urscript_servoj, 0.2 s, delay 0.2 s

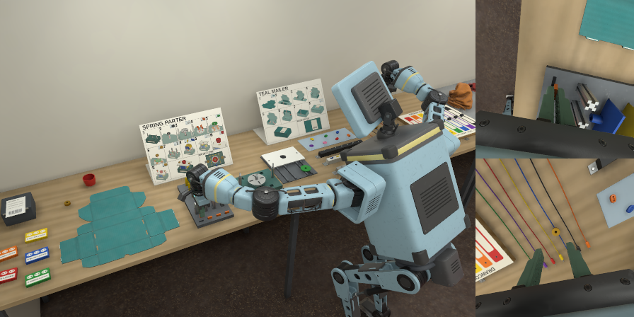R joints 139 65 -92 65 -89 105 -151, 533 -571 979, 0 0 -100, 48 88 0, 40. L joints 125 71 -93 57 91 -91 -117, 501 663 858, -1 0 -100, 98 -22 -1, 5. Torso joints 328. Base. Camera -564 1241 2002, 66 -48 -58, -59 -80 -1
servoj([2.4347, 1.1395, -1.6122, 1.1418, -1.5533, 1.8350, -2.6435]) # right
rq_move(163) # right
servoj([2.1846, 1.2445, -1.6234, 0.9939, 1.5875, -1.5824, -2.0410]) # left
rq_move(244) # left
set_torso([0.328])
set_base([0.000, 0.000, 0.0000])

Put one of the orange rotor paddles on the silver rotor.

servoj([2.4314, 1.1401, -1.6131, 1.1428, -1.5529, 1.8321, -2.6430]) # right
servoj([2.2419, 1.2849, -1.5721, 1.3305, 1.5785, -1.6866, -1.7439]) # left
rq_move(255) # left
set_torso([0.329])
set_base([0.000, 0.000, 0.0001])
